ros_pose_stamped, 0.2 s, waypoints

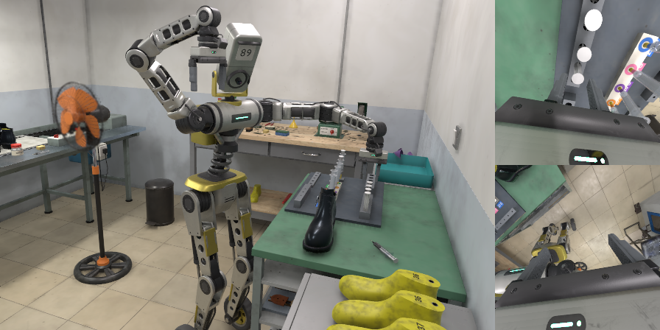R 251 -316 517, 0 0 -100, 0 -100 0, 110. L 553 333 137, 0 0 -100, -93 -37 -1, 38. Base. Camera 1168 -1156 624, -63 72 -28, 74 67 4
right_pose: {position: {x: 0.2514, y: -0.3158, z: 0.5165}, orientation: {x: -1.000, y: 0.000, z: 0.000, w: 0.000}}
right_gripper: {position: 0.1100}
left_pose: {position: {x: 0.5531, y: 0.3325, z: 0.1368}, orientation: {x: -0.827, y: 0.562, z: -0.001, w: 0.003}}
left_gripper: {position: 0.0384}
base: {forward: 0.0000, left: 0.0000, turn_left: 0.000}

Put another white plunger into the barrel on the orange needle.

right_pose: {position: {x: 0.2513, y: -0.3158, z: 0.5164}, orientation: {x: -1.000, y: 0.000, z: 0.000, w: 0.000}}
left_pose: {position: {x: 0.5531, y: 0.3325, z: 0.1248}, orientation: {x: -0.827, y: 0.562, z: -0.001, w: 0.003}}
